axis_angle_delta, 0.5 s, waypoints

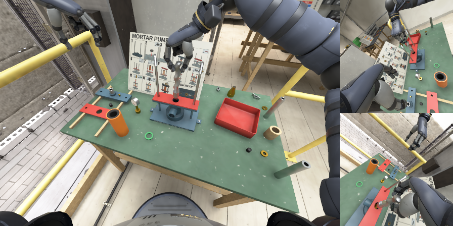R 527 -27 1025, 0 -1 -100, 31 95 0, 17, tips 15 30 124, 23 61 125, 6 62 125, -10 42 56, -22 41 51. L 562 279 1091, 0 0 -100, -34 94 0, 69, tips 15 -5 125, 24 -88 126, 6 -88 126, -10 -40 66, -21 -39 60. Base. Camera 128 0 1262, 64 0 -77, 0 -100 0

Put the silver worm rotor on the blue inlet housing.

right position: 0.0 0.1 -1.4; gripper: 0.2; thumb: 0.1 2.1 -0.7; index: -0.2 -1.0 -0.4; middle: 0.0 -1.1 -0.5; ring: 0.0 0.1 -0.1; little: 0.0 0.0 0.0
left position: -0.1 0.0 0.0; gripper: 6.9; thumb: 0.0 0.0 0.0; index: 0.0 0.0 0.0; middle: 0.0 0.0 0.0; ring: 0.0 0.0 0.0; little: 0.0 0.0 0.0
base: 0.0 0.0 0.0
